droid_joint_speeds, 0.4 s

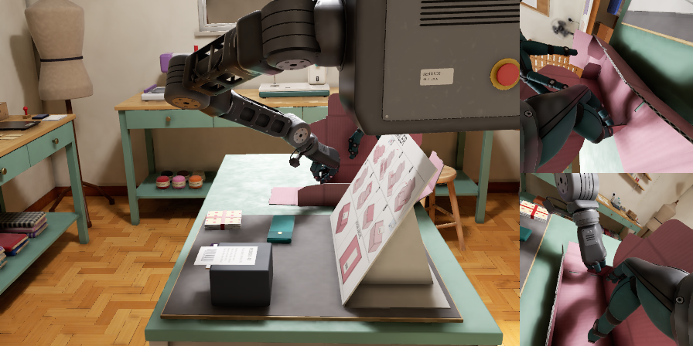R joints 42 28 -57 98 47 -62 3, 533 -17 944, 1 0 -100, 63 78 1, 96, tips 15 -10 124, 21 101 126, 4 104 125, -13 105 122. L joints 67 43 -101 93 56 -18 -36, 573 111 873, 59 5 -81, 0 100 6, 0, tips 13 -37 124, 21 -49 124, 4 -53 125, -10 -37 112. Torso joints 440. Base. Camera -870 338 1362, 95 -3 -31, -4 -100 -3

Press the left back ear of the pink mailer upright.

[0.18, -0.38, 0.01, -0.01, -0.39, -0.30, 0.58, 0.00, 0.000, 0.000, 0.000, 0.000, 0.000, 0.000, 0.000, 0.000, 0.000, 0.000, 0.000, 0.000, 0.00, 0.00, 0.00, 0.00, -0.01, 0.00, 0.01, 1.00, 0.000, 0.000, 0.000, 0.000, 0.000, 0.000, 0.000, 0.000, 0.000, 0.000, 0.000, 0.000, 0.000, 0.000, 0.000, 0.000]
